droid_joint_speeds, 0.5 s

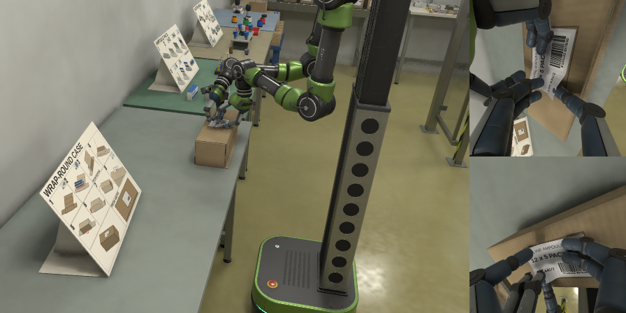R joints -14 -2 94 54 -63 110, 486 2 119, 11 31 -94, -31 -89 -33, 39, tips 0 -29 129, 12 27 130, -12 26 130. L joints -36 -4 105 0 -107 38, 436 35 135, 57 8 -82, -82 1 -57, 14, tips 0 16 146, 12 -14 147, -12 -16 146. Torso joints 817. Base. Camera 163 1673 908, 11 -87 -49, -98 -16 6

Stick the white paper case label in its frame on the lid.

[0.00, 0.00, 0.01, 0.00, 0.00, 0.00, 0.63, 0.000, 0.000, 0.000, 0.000, 0.002, 0.002, 0.000, 0.004, 0.000, -0.01, -0.04, 0.05, 0.00, 0.00, 0.01, 0.85, 0.000, 0.002, -0.001, 0.000, 0.000, 0.000, 0.000, 0.003, 0.000, 0.000, 0.000, 0.000, 0.000]
